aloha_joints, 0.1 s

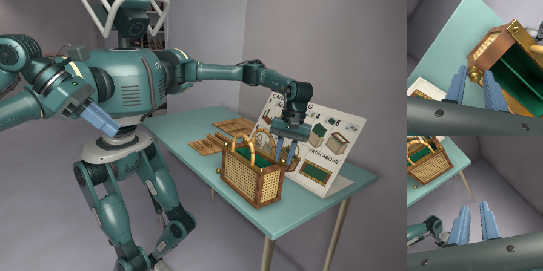R joints 5 76 34 133 -72 83 0, 353 -276 1118, 50 50 -71, 71 -70 1, 17. L joints 92 33 -92 72 -81 84 -43, 563 170 939, -1 -16 -99, -99 -14 3, 26. Torso joints 364. Base. Camera 809 -547 1321, -57 72 -40, 78 63 2
[1.600, 0.570, -1.604, 1.262, -1.411, 1.469, -0.746, 0.24, 0.095, 1.330, 0.590, 2.321, -1.263, 1.452, -0.005, 0.15, 0.364, 0.000, 0.000, 0.000]

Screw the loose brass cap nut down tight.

[1.631, 0.519, -1.652, 1.257, -1.467, 1.513, -0.627, 0.24, 0.095, 1.330, 0.590, 2.321, -1.262, 1.452, -0.005, 0.15, 0.364, 0.000, 0.000, 0.000]
